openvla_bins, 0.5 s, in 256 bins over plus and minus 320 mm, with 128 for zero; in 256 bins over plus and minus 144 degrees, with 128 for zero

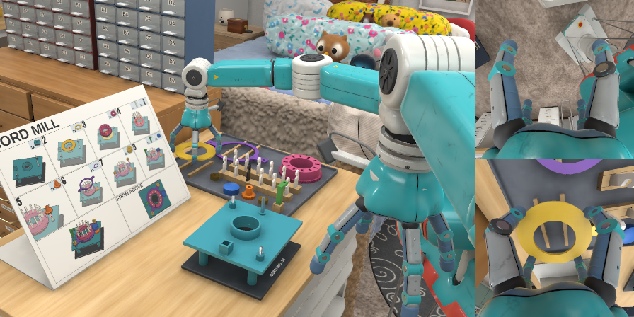R -115 -24 1361, -6 89 45, 4 46 -89, 106, tips 0 -60 124, 60 0 123, 0 59 123, -60 0 123. L 159 114 546, -5 90 44, -9 -44 89, 126, tips 0 73 123, 73 0 123, 0 -73 123, -73 0 123. Base. Camera 1380, 5 -90 -44

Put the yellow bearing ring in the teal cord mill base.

153 123 97 129 111 119 186 128 128 128 128 128 128 128 128 128 128 128 128 128 128 128 128 128 128 255 128 128 128 128 128 128 128 128 128 128 128 128 128 128 128
